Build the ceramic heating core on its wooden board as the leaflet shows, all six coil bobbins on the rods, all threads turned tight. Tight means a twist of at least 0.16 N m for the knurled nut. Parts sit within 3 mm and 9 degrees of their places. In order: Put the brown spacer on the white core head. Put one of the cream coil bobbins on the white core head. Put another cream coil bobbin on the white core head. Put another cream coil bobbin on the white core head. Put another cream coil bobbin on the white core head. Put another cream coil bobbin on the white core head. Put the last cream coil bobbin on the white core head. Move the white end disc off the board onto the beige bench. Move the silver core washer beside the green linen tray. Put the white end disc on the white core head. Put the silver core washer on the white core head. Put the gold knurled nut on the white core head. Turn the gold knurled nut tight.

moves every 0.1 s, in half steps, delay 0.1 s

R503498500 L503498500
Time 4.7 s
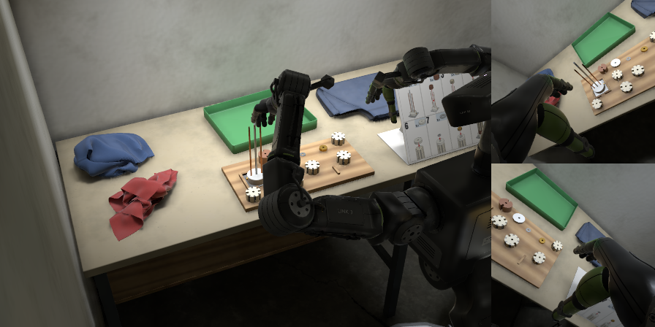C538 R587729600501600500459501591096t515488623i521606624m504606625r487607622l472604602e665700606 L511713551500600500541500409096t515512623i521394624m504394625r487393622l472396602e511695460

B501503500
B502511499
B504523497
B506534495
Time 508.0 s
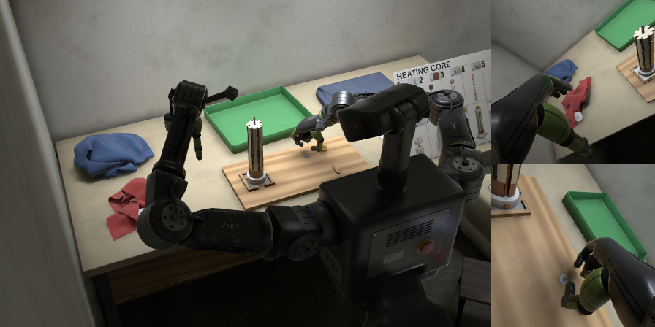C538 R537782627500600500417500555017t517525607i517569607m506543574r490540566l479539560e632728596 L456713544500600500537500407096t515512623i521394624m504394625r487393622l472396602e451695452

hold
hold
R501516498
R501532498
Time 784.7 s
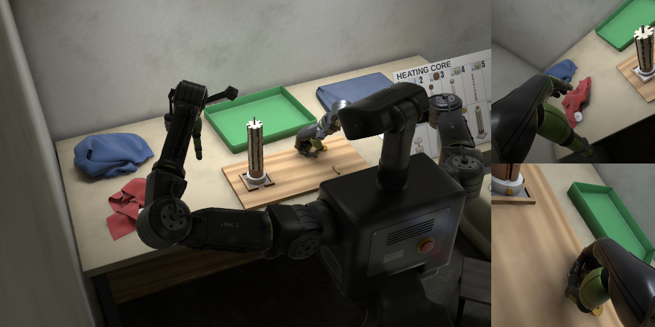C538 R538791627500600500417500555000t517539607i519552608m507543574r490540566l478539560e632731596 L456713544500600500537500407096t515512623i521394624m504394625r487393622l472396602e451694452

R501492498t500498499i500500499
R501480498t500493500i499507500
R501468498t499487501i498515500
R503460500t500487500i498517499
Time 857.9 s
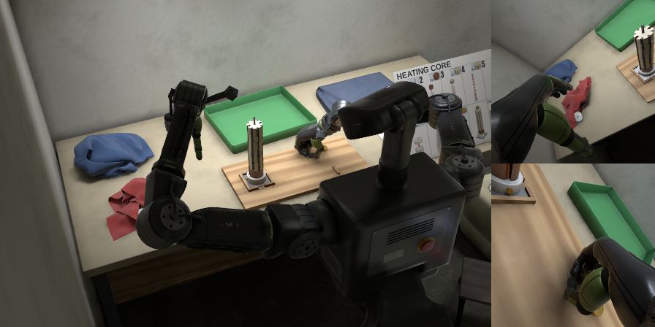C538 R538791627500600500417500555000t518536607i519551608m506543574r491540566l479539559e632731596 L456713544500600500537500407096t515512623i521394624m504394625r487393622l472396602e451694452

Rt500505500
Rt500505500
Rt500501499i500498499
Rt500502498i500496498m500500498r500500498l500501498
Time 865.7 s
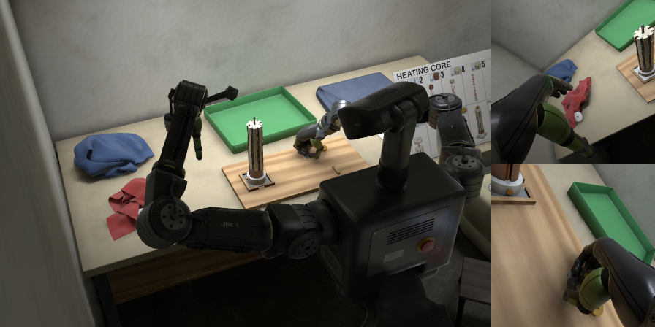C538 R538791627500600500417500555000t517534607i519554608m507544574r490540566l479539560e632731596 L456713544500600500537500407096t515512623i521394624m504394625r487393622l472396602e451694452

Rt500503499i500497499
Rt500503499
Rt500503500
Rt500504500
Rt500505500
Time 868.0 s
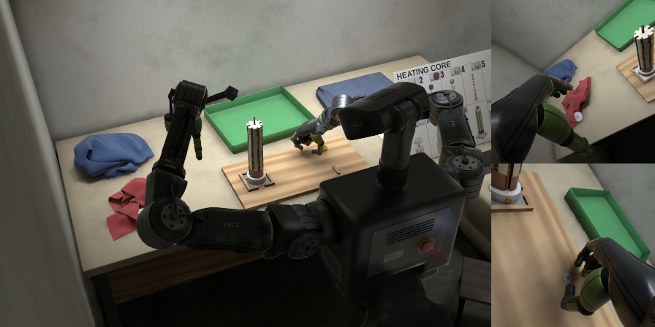C538 R538787627500600500417500555018t517524606i517570608m507544574r490540566l479539560e632728596 L456713544500600500537500407096t515512623i521394624m504394625r487393622l472396602e451694452

R502518497
R503508500
hold
R503498500
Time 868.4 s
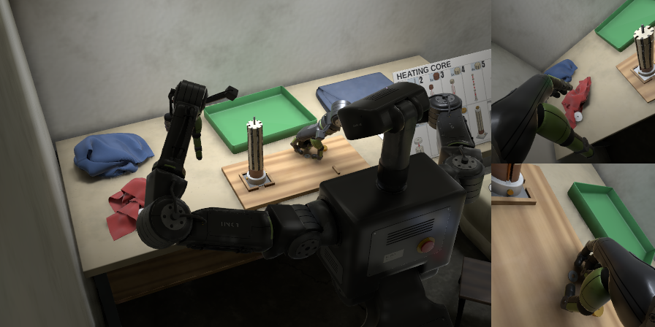C538 R538791627500600500417500555018t517524606i517570608m507544574r490540566l479539560e632731596 L456713544500600500537500407096t515512623i521394624m504394625r487393622l472396602e451694452

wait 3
Rt501505500i501495500
hold
Ri500495500
Ri500495500
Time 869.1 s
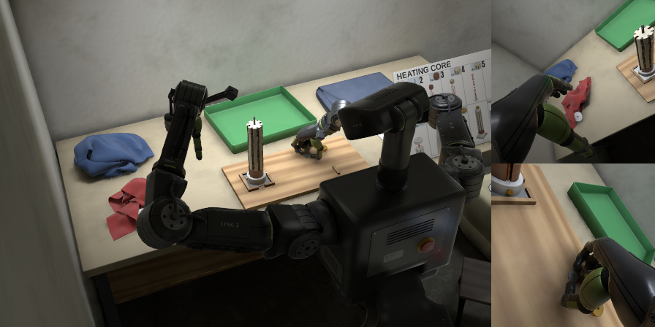C538 R538791627500600500417500555012t518528606i518566608m507544574r490540566l479539560e632731596 L456713544500600500537500407096t515512623i521394624m504394625r487393622l472396602e451694452

Rt500501500i500495500
Rt499497500i500495500
Ri500495500
Ri501495500
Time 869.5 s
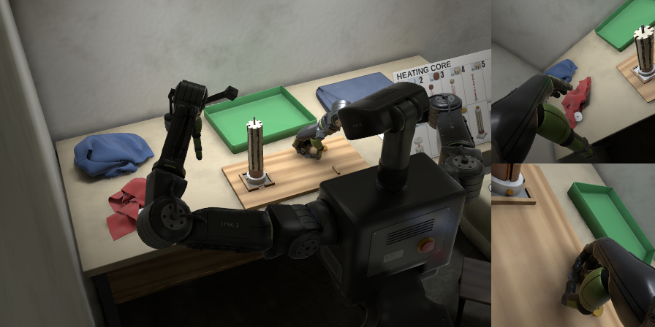C538 R538791627500600500417500555010t517527606i518560608m507544574r490540566l479539560e632731596 L456713544500600500537500407096t515512623i521394624m504394625r487393622l472396602e451694452

Rt500498500i501495500
Ri501495500
Ri500495500
Rt500502499i500499499
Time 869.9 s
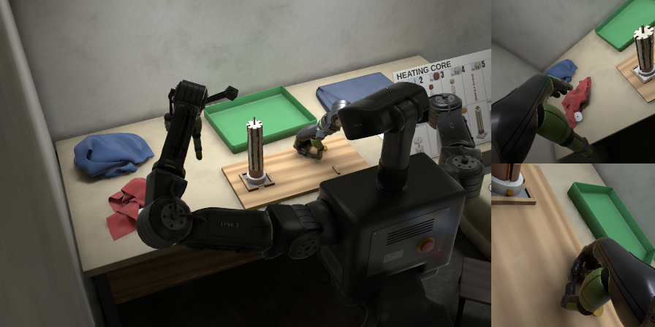C538 R538791627500600500417500555009t517525606i519554608m507544574r490540566l479539560e632731596 L456713544500600500537500407096t515512623i521394624m504394625r487393622l472396602e451694452

Rt500505499i500498498m500500498r500501498l500500498
Rt500505500i500498500m499500500r500500501l501500500
Rt500504501r500500501
Rt501504501l500500501
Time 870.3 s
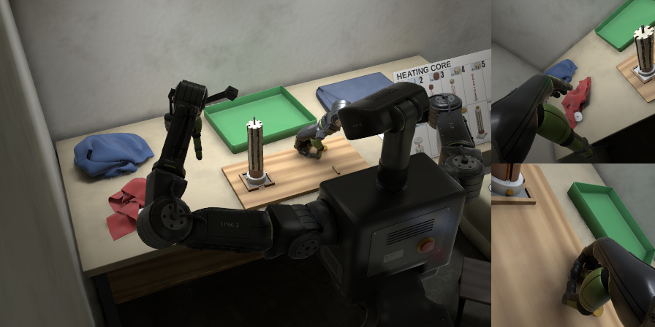C538 R538791627500600500417500555003t517530606i519552608m506544573r490540566l479539559e632731596 L456713544500600500537500407096t515512623i521394624m504394625r487393622l472396602e451694452

Rt500505500m500500501
Rt500505500
Rt500505500
Rt500505500
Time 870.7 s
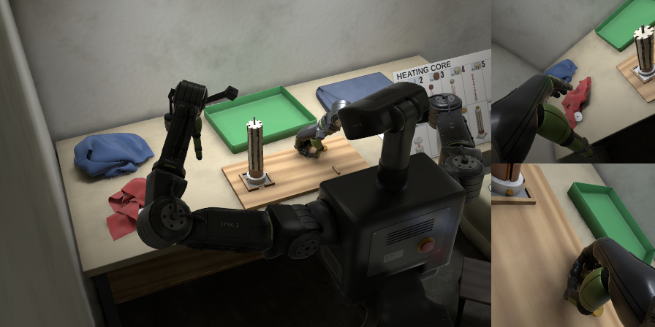C538 R538791627500600500417500555000t517535607i519552608m506544574r490540566l479539560e632731596 L456713544500600500537500407096t515512623i521394624m504394625r487393622l472396602e451694452

Rt500505500
Rt500505500
Rt500502499
R503492500t500500499i500501499
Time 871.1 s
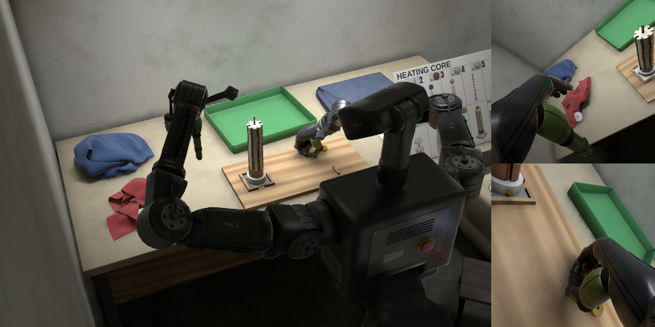C538 R538791627500600500417500555000t517540607i519552609m506544574r490540566l479539560e632731596 L456713544500600500537500407096t515512623i521394624m504394625r487393622l472396602e451694452

R503478500t500493500i499507500
R503466500t500487500i498515500
R501462498t500486501i498517500
R501462498e497476500
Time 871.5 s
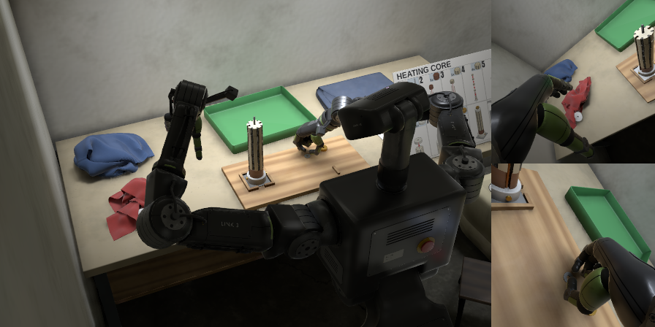C538 R538785627500600500417500555011t517529607i517565608m506544574r490540566l479539560e632729596 L456713543500600500537500407096t515512623i521394624m504394625r487393622l472396602e451694452

R502466497t500495500
R504474498t500498499
R503488500
hold
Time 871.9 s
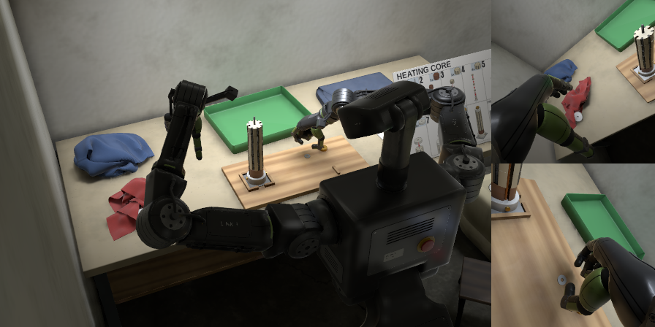C538 R538780627500600500417500555018t517524607i517570608m506544574r490540566l479539560e632725596 L456713544500600500537500407096t515512623i521394624m504394625r487393622l472396602e451694451

hold
hold
R502514497
R502532497
R504540498
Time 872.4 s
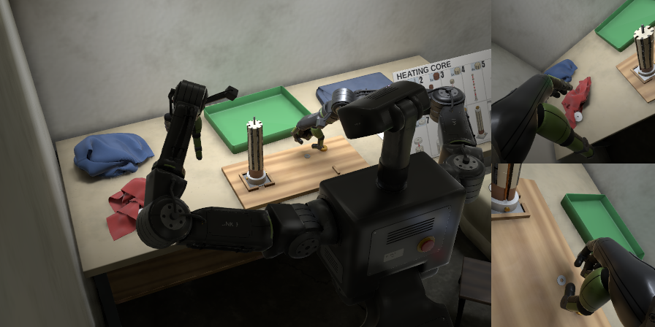C538 R538781627500600500417500555018t517524606i517570608m506544574r490540566l479539560e632726596 L456713543500600500537500407096t515512623i521394624m504394625r487393622l472396602e451694451

R503538500
R501528498
R501518498
R503508500
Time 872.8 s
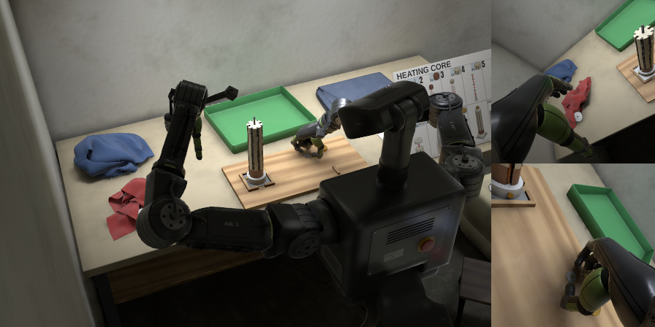C538 R538790626500600500417500555018t517524606i517570608m506544574r490540566l479539560e632730596 L456713544500600500537500407096t515512623i521394624m504394625r487393622l472396602e451694451

hold
hold
hold
Rt500505500i500495500
hold
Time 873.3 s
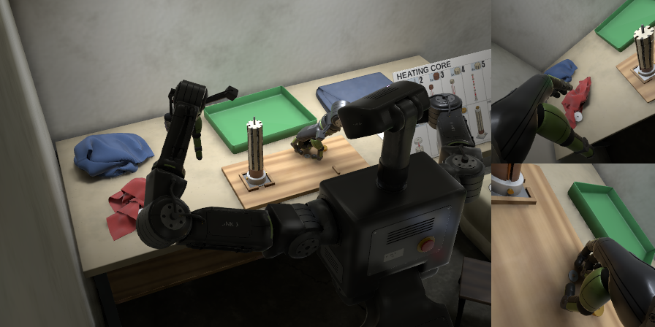C538 R538791627500600500417500555017t517525606i517570608m506544574r490540566l479539560e632731596 L456713544500600500537500407096t515512623i521394624m504394625r487393622l472396602e451694451

Ri501495500
Ri501495500
Ri501495500
Rt500497500i501495500
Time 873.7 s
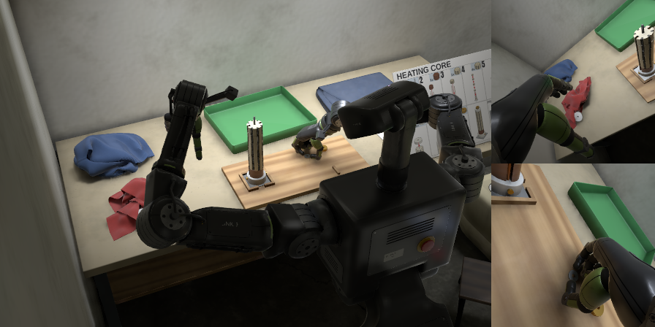C538 R538791627500600500417500555010t517529606i518564608m506544574r490540566l479539560e632731596 L456713544500600500537500407096t515512623i521394624m504394625r487393622l472396602e451694451

Rt500496500i500495500
Ri500495500
Ri500495500
Ri501494500
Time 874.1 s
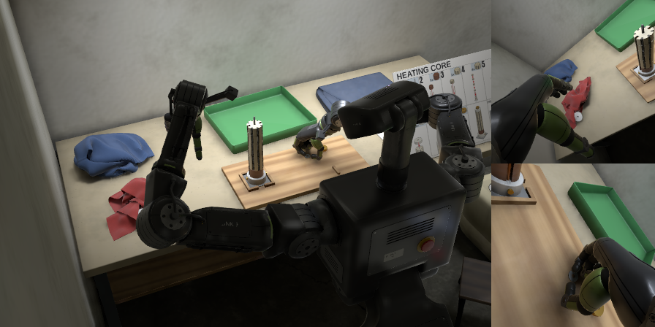C538 R538791627500600500417500555010t517526606i518558608m506544574r490540566l479539560e632731596 L456713544500600500537500407096t515512623i521394624m504394625r487393622l472396602e451694451

Ri501494499
Rt500501500i500499499
Rt500504499i500498498m500500499r500500499l500500499
Rt500504500i500498500m500500501r499500500l501500500
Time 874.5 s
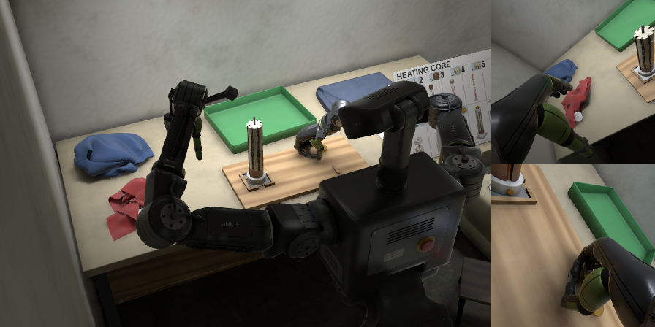C538 R538791627500600500417500555008t517526606i519554608m506544574r490540566l479539560e632731596 L456713544500600500537500407096t515512623i521394624m504394625r487393622l472396602e451694451

Rt500505500
Rt500504501m500500501
Rt500505500
Rt500505500
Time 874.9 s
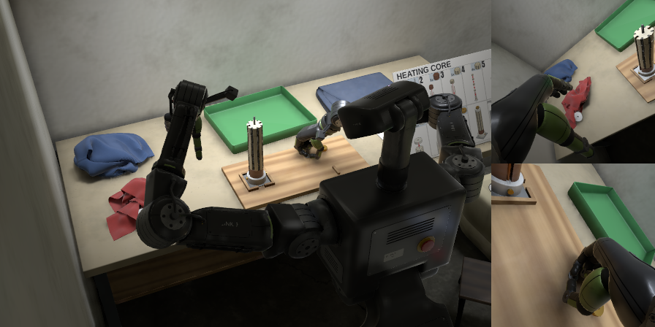C538 R538791627500600500417500555000t517533607i519552608m506543575r490540566l479539560e632731596 L456713544500600500537500407096t515512623i521394624m504394625r487393622l472396602e451694451

Rt500505500
Rt500505500
Rt500505500
Rt500505500
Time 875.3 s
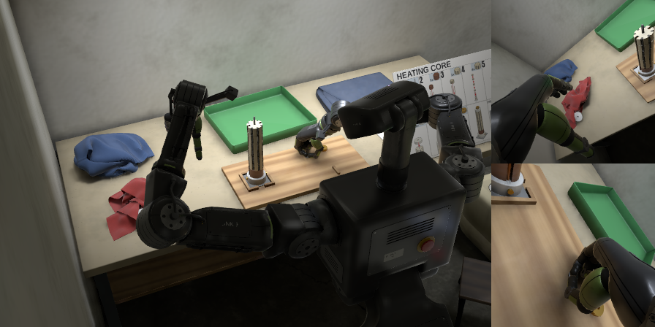C538 R538791627500600500417500555000t517538607i519552608m506543575r490540566l479539560e632731596 L456713544500600500537500407096t515512623i521394624m504394625r487393622l472396602e451694451

Rt500505500
Rt501502498i501497498m500500499r500500499
Rt501502498m500500497r500500497l500500498
R503490500t500500498i500498498m500500498r500500498
R503478500t500494500i499507500r500500499l500500499
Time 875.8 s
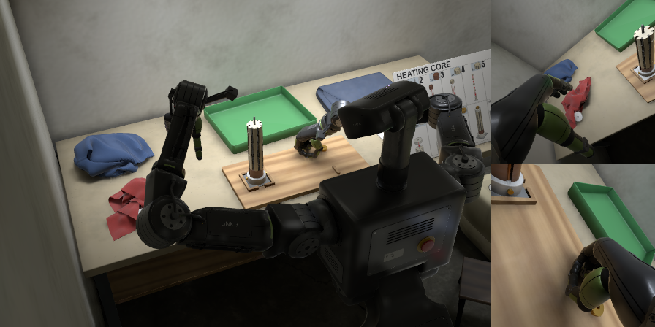C538 R538791627500600500417500555000t517540607i520551608m506544573r490540565l479539559e632731596 L456713544500600500537500407096t515512623i521394624m504394625r487393622l472396602e451694451

R501468498t500488500i498516500m500500502r500500502l500500501
R501464498t500487499i498517500l500500502
R503462500t499489500i498513500e500476500 Le502500501
R503464500
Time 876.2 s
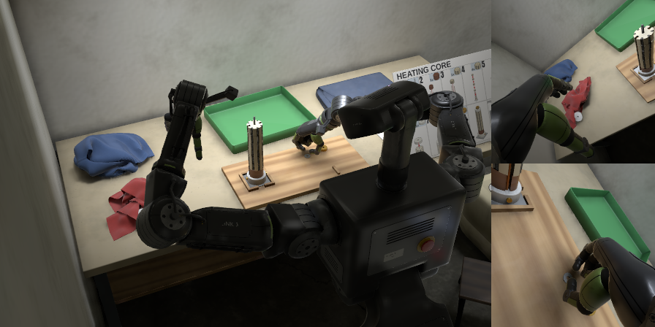C538 R538785627500600500417500555012t517528606i518567607m506544574r490540566l478539559e632727596 L456713543500600500537500407096t515512623i521394624m504394625r487393622l472396602e451694451

R502474497t500497501
R502486497
hold
hold
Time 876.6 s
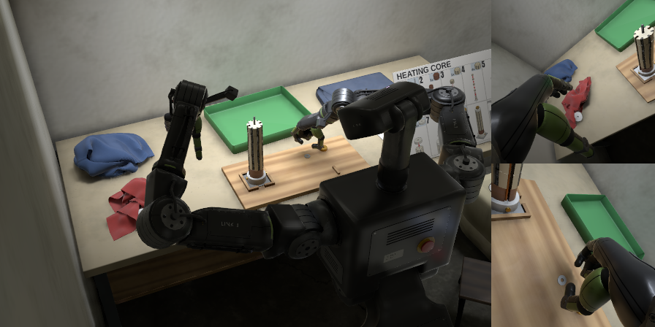C538 R538780627500600500417500555018t517524606i517570607m506544574r490540566l478539560e632725596 L456713543500600500537500407096t515512623i521394624m504394625r487393622l472396602e451694452

R503516500
R502532501
R502540501
R502538501
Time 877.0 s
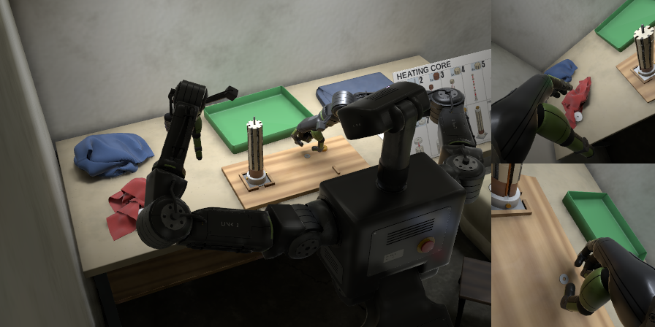C538 R538784627500600500417500555018t517524606i517571607m506544574r490540566l478539560e632727596 L456713543500600500537500407096t515512623i521394624m504394625r487393622l472396602e451694452

R503530500
R501520498
R501508498
hold
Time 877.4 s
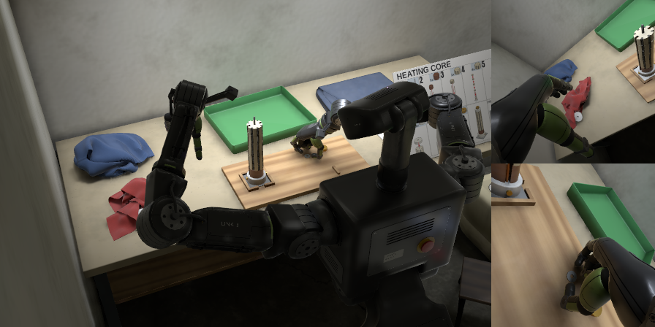C538 R538791627500600500417500555018t517524606i517571607m506544574r490540566l478539560e632731596 L456713544500600500537500407096t515512623i521394624m504394625r487393622l472396602e451694451

hold
Rt500505500i500495500
hold
hold
Ri500495500
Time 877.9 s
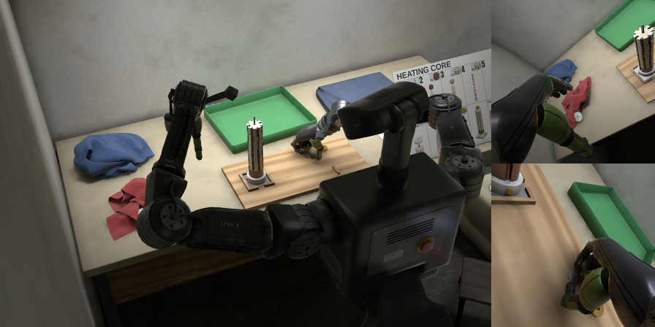C538 R538791627500600500417500555013t517527606i517567608m506544574r490540566l478539560e631731596 L456713544500600500537500407096t515512623i521394624m504394625r487393622l472396602e451694451

Ri500495500
Rt500501500
Rt501502500i501495500
Rt501503500i501495500
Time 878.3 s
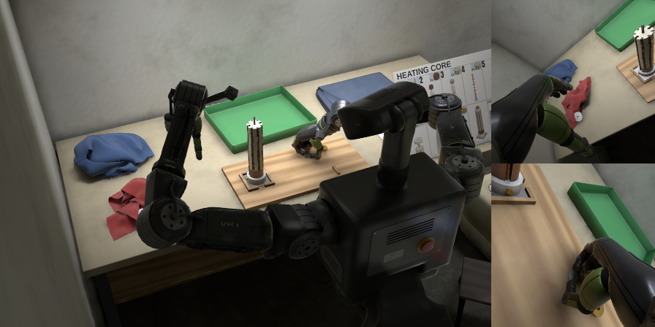C538 R538791627500600500417500555008t517530607i518562608m506544574r490540566l478539560e632731596 L456713544500600500537500407096t515512623i521394624m504394625r487393622l472396602e451694452

Rt500504500i500495500
Rt500504500i501495500
Ri501495500
Rt500503500i501495500
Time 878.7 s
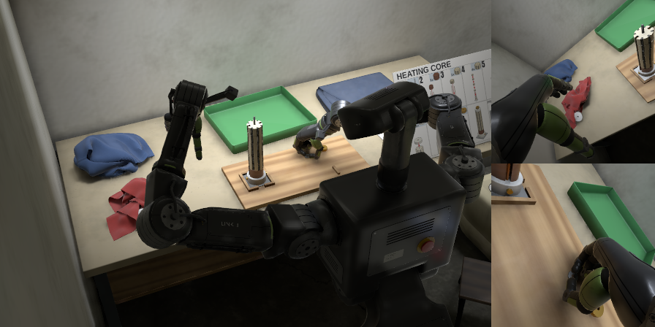C538 R538791627500600500417500555002t518533607i518557608m506544574r490540566l478539560e632731596 L456713544500600500537500407096t515512623i521394624m504394625r487393622l472396602e451694452

Rt500501500i500496500
Rt500501499i500498499m500500499r500500499l501500499
Rt500503500i500499500m499500500r501500500l501500500
Rt500504500m500500501
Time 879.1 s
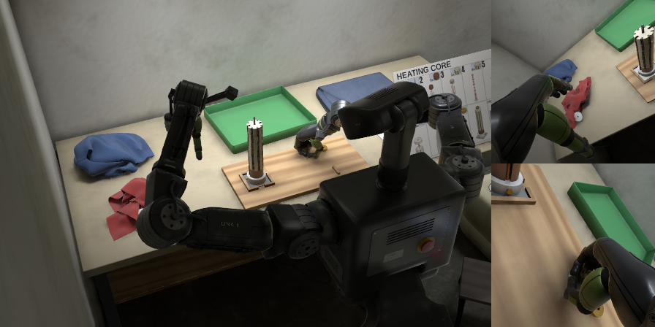C538 R538791627500600500417500555000t518536606i519552608m506544574r490540566l479539559e632731596 L456713544500600500537500407096t515512623i521394624m504394625r487393622l472396602e451694452

Rt500505500m500500501
Rt500505500
Rt500501499i500498499r499500500
R503496500t500501498i500497498m500500499r499500499l500500499
R503486500t500497500i500502499
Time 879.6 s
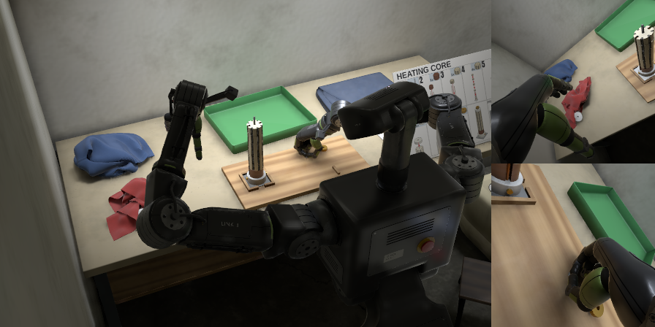C538 R538791627500600500417500555000t517540607i519552608m506543575r491540566l479539560e632731596 L456713544500600500537500407096t515512623i521394624m504394625r487393622l472396602e451694452

R503472500t500490500i499512500r500501500l500501500
R502464497t499486500i498516500r500500501l500500501
R502462497t500488499i498516500m500500501e500476500 Le501500498
R503462500t500492501
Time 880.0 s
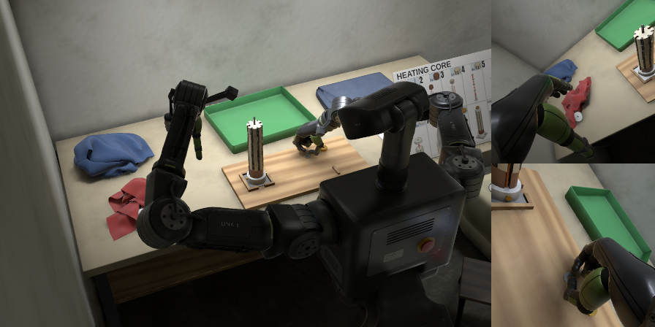C538 R538786627500600500417500555010t517529606i518564608m506543574r490540566l479539560e632728596 L456713543500600500537500407096t515512623i521394624m504394625r487393622l472396602e451694451

R503468500t500496500
R501480498
hold
hold
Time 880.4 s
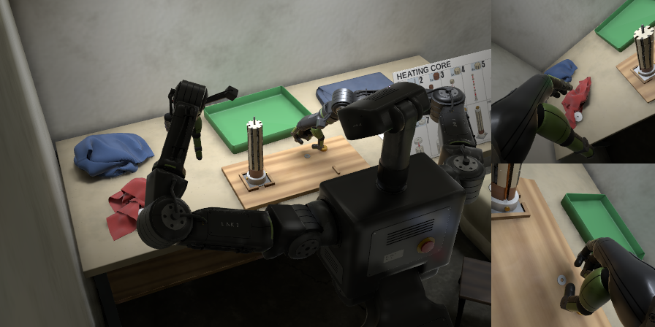C538 R538781627500600500417500555018t517524606i517570608m506543575r490540566l479539560e632725596 L456713543500600500537500407096t515512623i521394624m504394625r487393622l472396602e451694451

R503498500
R503500500
R503514500
R504532498
R504540498
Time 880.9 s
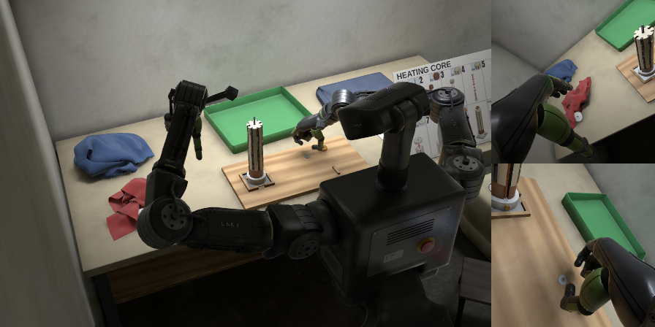C538 R538783627500600500417500555019t517523606i517570608m506543575r490540566l479539560e632726596 L456713543500600500537500407096t515512623i521394624m504394625r487393622l472396602e451694451

R503536500
R501528498
R501518498
R503508500
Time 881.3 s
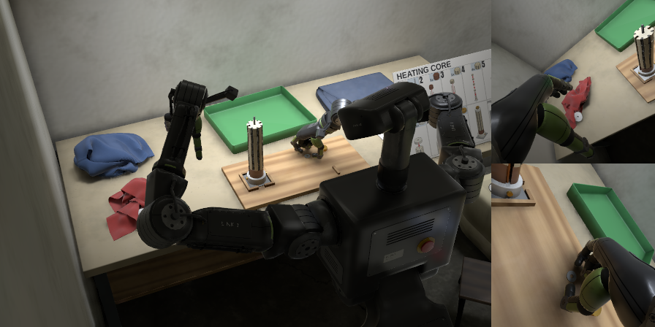C538 R538790627500600500417500555019t517523606i517570608m506543575r490540566l479539560e632730596 L456713544500600500537500407096t515512623i521394624m504394625r487393622l472396602e451694451

hold
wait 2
Rt500505500i500495500
hold
hold
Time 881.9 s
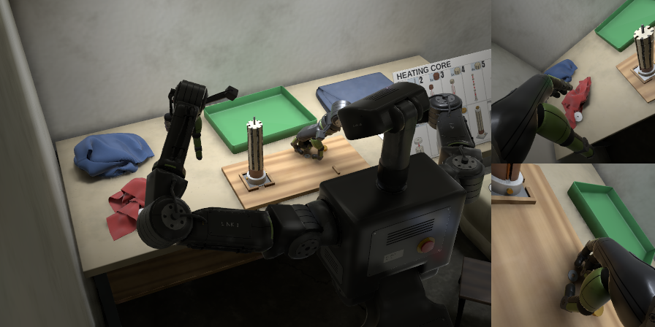C538 R538791627500600500417500555016t517525606i517568608m506543575r490540566l479539560e632731596 L456713544500600500537500407096t515512623i521394624m504394625r487393622l472396602e451694451

Ri501495500
Ri501495500
Rt500497500i501495500
Rt500496500i500495500
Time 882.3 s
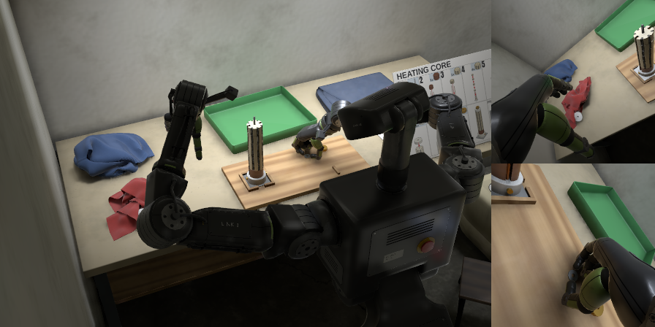C538 R538791627500600500417500555010t517529606i518563608m506543575r490540566l479539560e632731596 L456713544500600500537500407096t515512623i521394624m504394625r487393622l472396602e451694451

Ri500495500
Ri500495500
Ri501495500
Ri501495500
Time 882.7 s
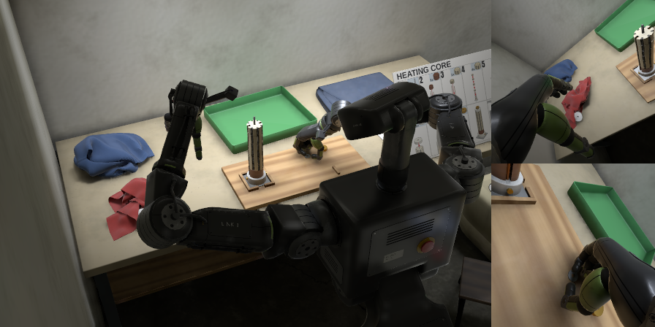C538 R538791627500600500417500555010t517525606i518557608m506543575r490540566l479539560e632731596 L456713544500600500537500407096t515512623i521394624m504394625r487393622l472396602e451694451

Ri501495500
Rt500502500i500499499m500500499r500500499l500500499
Rt500505499i500497498m500500497r500500497l500500498
Rt501505500i500499500m499500500r500501500l501500500
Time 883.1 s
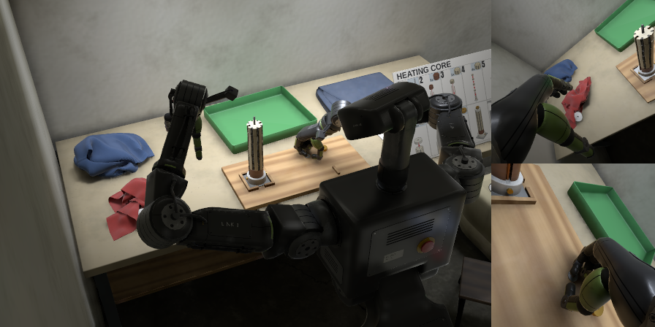C538 R538791627500600500417500555007t517526606i519552607m506543574r490540566l478539560e632731596 L456713544500600500537500407096t515512623i521394624m504394625r487393622l472396602e451694451

Rt501505500m500500501r500500501
Rt501504501l500500501
Rt500505500
Rt500505500
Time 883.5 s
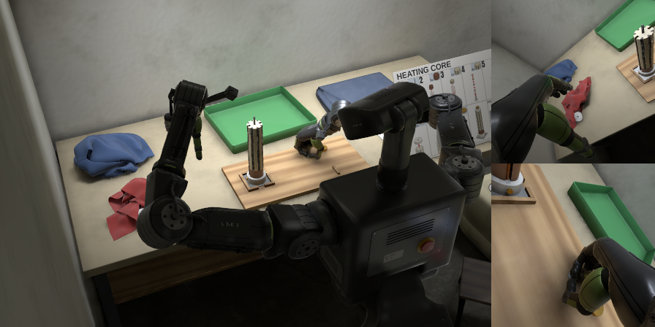C538 R538791627500600500417500555000t518532606i519552608m506543574r490540566l479539560e632731596 L456713544500600500537500407096t515512623i521394624m504394625r487393622l472396602e451694451

Rt500505500
Rt500505500
Rt500504500
Rt500505500
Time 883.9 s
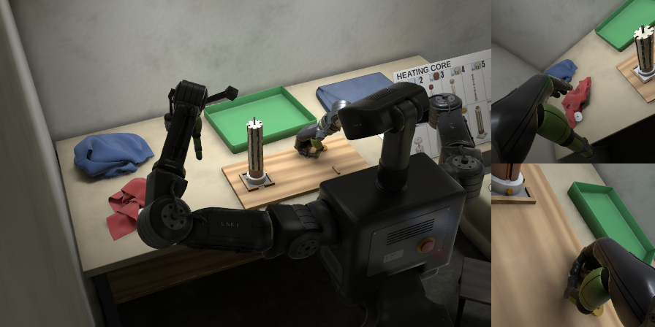C538 R538791627500600500417500555000t518538607i519552608m506543574r490540566l478539560e632731596 L456713544500600500537500407096t515512623i521394624m504394625r487393622l472396602e451694451

Rt500505500
Rt500501499i500498499
R501490498t500499499i500499499
R501478498t500493500i499507500
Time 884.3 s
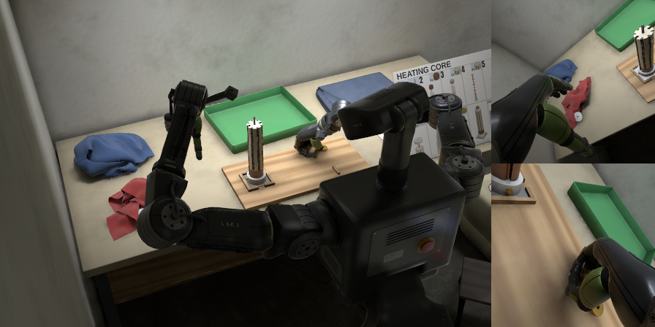C538 R538791627500600500417500555000t518540607i519552608m506543574r490540566l478539560e632731596 L456713544500600500537500407096t515512623i521394624m504394625r487393622l472396602e451694451

R503468500t499488500i498515500
R503462500t499486501i498517500
R501462498e497476500
R501464498t500494501
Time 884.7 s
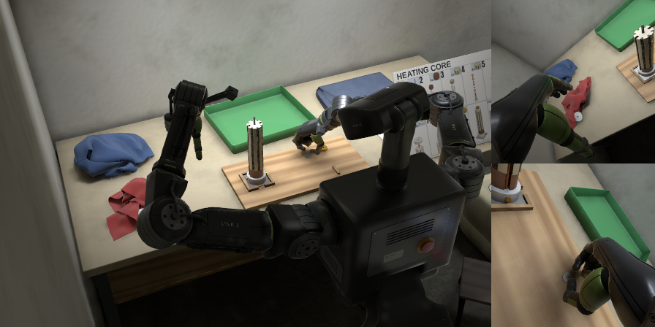C538 R538784627500600500417500555013t517527607i517567608m506544575r490540566l478539560e632727596 L456713543500600500537500407096t515512623i521394624m504394625r487393622l472396602e451694451

R503474500t500498499
R504488498
hold
hold
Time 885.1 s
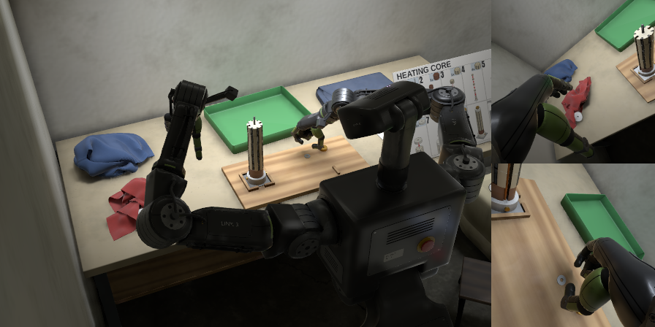C538 R538780627500600500417500555018t517524606i517570608m506544575r490540566l478539560e632725596 L456713544500600500537500407096t515512623i521394624m504394625r487393622l472396602e451694451

hold
R501514498
R501532498
R503542500
R502538501
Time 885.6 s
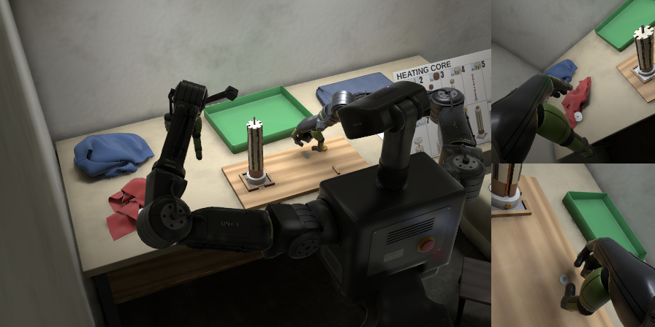C538 R538784627500600500417500555018t517524606i517570608m506544575r490540566l478539560e632727596 L456713543500600500537500407096t515512623i521394624m504394625r487393622l472396602e451694451

R500528500
R501518498
hold
hold
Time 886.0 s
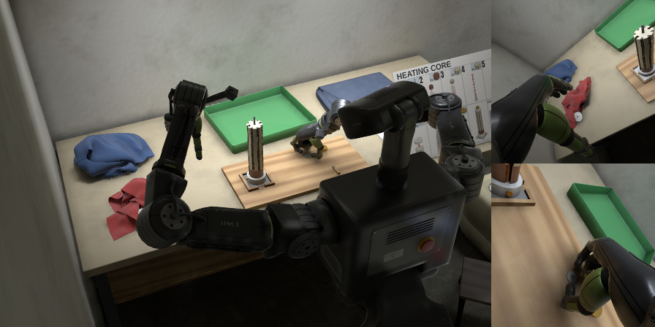C538 R538791627500600500417500555018t517524606i517570608m506544575r490540566l478539560e631731596 L456713544500600500537500407096t515512623i521394624m504394625r487393622l472396602e451694451

R503498500
hold
Rt501505500i501495500
hold
Ri501495500
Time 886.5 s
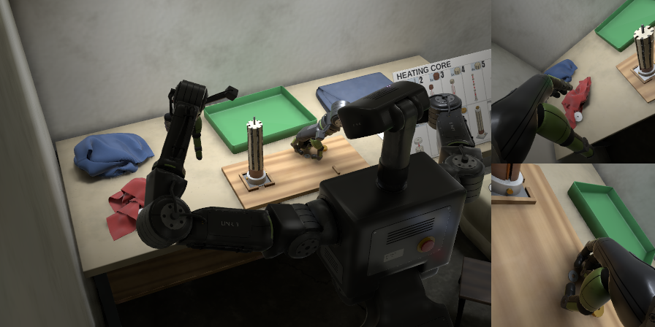C538 R538791627500600500417500555013t517527606i518566608m506544575r490540566l478539560e632731596 L456713544500600500537500407096t515512623i521394624m504394625r487393622l472396602e451694451

Ri500495500
Rt500501500i500495500
Rt500501500i500495500
Rt500503500i501495500
